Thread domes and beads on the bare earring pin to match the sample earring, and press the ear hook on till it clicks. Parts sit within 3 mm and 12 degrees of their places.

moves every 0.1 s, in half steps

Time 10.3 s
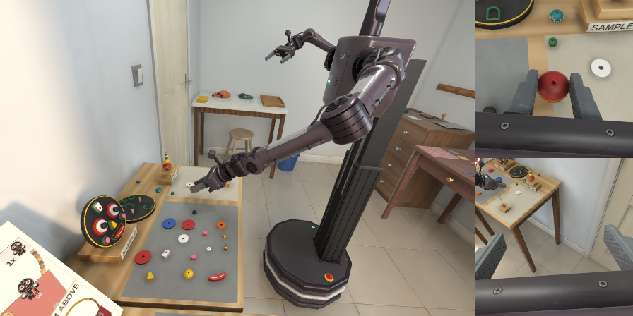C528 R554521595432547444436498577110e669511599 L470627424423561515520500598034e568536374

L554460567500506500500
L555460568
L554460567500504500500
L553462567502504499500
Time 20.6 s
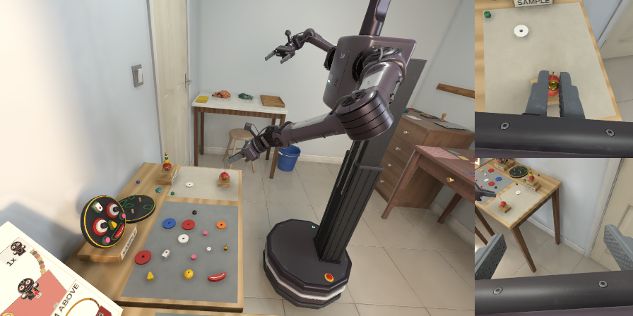C528 R554521596432547444436498577110e669511599 L501612450427566520526500597011e574531368

hold
L484500504
L469502508498498501500
L473506508
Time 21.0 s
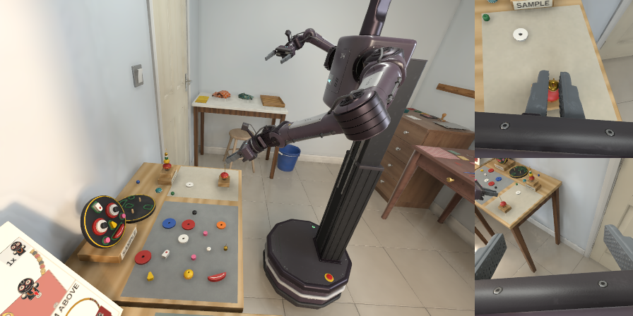C528 R554521596432547444436498577110e669511599 L498612451427566519526500597011e572532370

L484512504
L494514500
L501516497
L503524497
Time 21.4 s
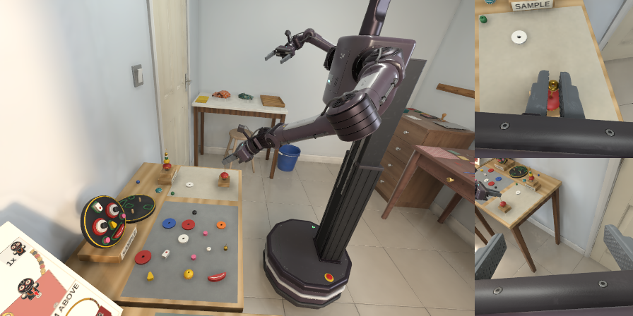C528 R554521596432548444436498577110e669511599 L495616452427566519525500597011e570533372

L504532499
L502538499501500502500
L502540499
L502528499
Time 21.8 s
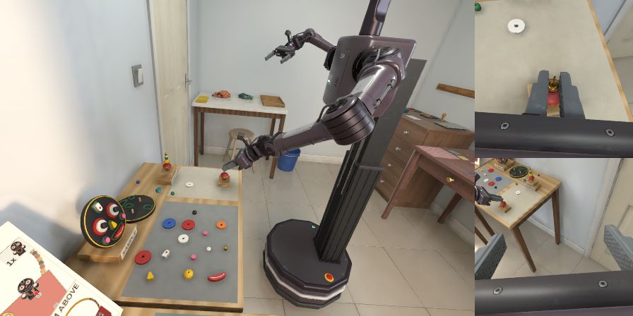C528 R554521596432548444436498577110e669511599 L495624452427565519525500597011e569537375

L501514497
L503506497
hold
hold
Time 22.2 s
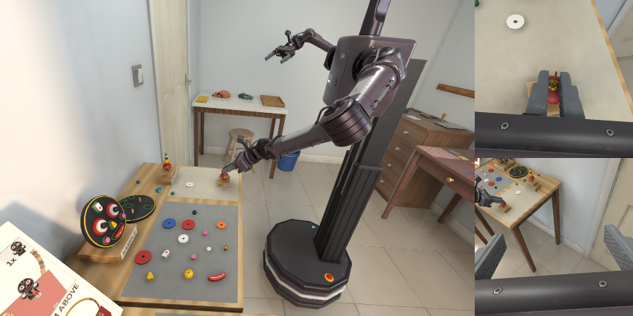C528 R554521596432547444436498577110e669511599 L495626452427565519525500597011e569538375

L502500499500500500514
L502500499500500500513
hold
hold
hold
